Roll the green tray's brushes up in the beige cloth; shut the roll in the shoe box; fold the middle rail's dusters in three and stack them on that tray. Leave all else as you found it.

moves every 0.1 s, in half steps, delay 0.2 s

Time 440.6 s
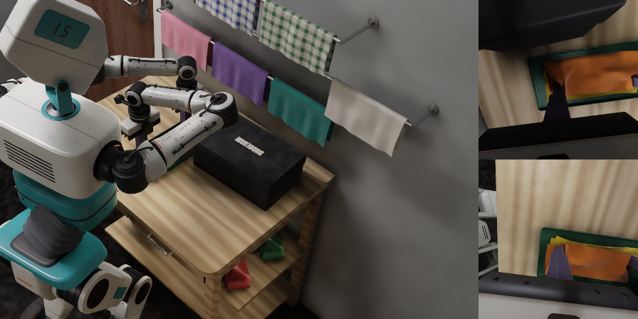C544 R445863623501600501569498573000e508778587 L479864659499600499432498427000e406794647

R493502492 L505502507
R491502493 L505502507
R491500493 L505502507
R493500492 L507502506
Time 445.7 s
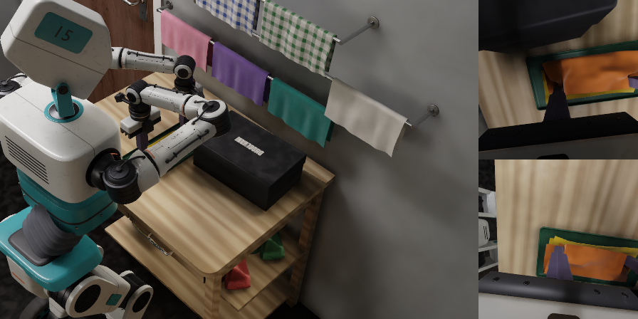C544 R446863624501600501568499573000e503779579 L478864658500600499431499427000e403795664

R500502500 L500502500
hold
hold
hold
hold
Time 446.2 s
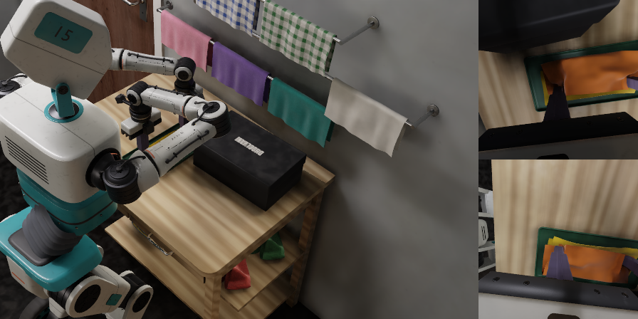C544 R446864625501600501569499573000e503780579 L478864658499600499432499427000e403795663

R500502500
L500502500
hold
R500502500
L500502500
R500502500
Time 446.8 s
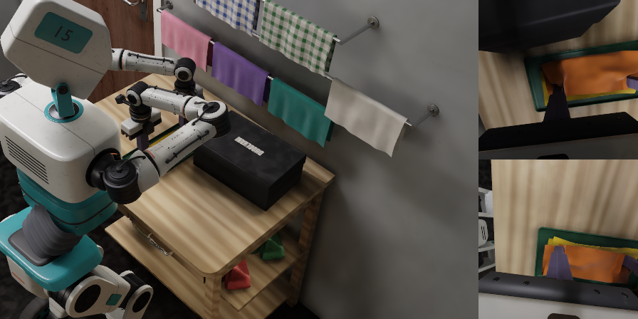C544 R446865625501600501569499573000e503780579 L478865658499600499432499427000e403795663

R500502500 L501502502
L501502502
R500502500 L500502500
hold
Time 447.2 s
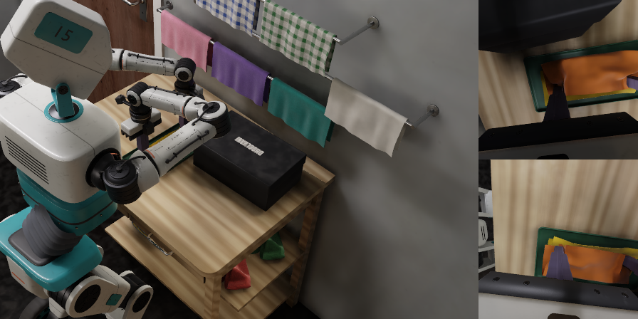C544 R446865625501600501569499573000e503780579 L478865658499600499432499427000e403795663

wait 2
R500502500 L500502500
R500504500 L500504500
R500506500 L500506500
L500506500
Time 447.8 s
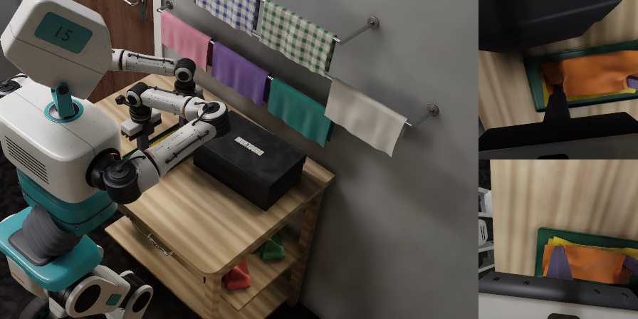C544 R446865625501600501569499573000e503781579 L478866658499600499432499427000e403796663

hold
R500502500 L500504500
hold
R500504500
hold
R500502500
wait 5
R497500497 L501504504
R493500494 L504504505
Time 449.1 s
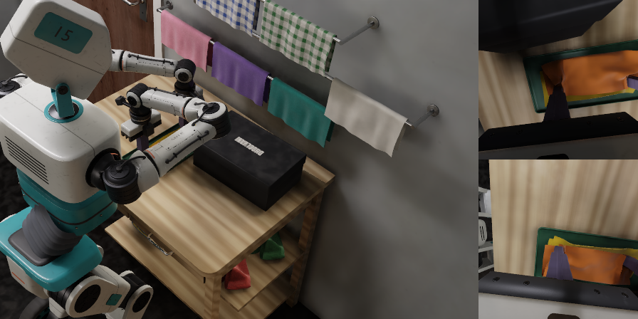C544 R446866625501600501569499573000e503781579 L478866658499600499432499427000e403796663

R493502492 L504504505
R493502494 L505502507
R493502494 L505504507
R493502492 L505504507
